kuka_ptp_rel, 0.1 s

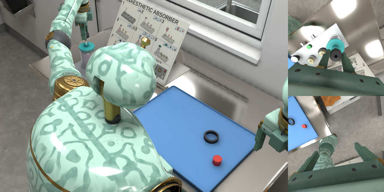R joints 141 61 -95 118 -109 141 -170, 331 -279 361, 0 0 -100, -5 -100 0, 110. L joints 78 76 -38 44 115 -141 158, 352 736 204, 0 0 -100, 60 80 0, 35. Torso joints 356. Base. Camera -208 -497 993, 44 61 -66, 81 -58 0

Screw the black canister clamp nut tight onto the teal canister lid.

L: PTP_REL {A1 -0.61, A2 0.22, A3 0.01, A4 0.37, A5 0.22, A6 0.46, A7 -0.05}
L: GRIP(23.5)
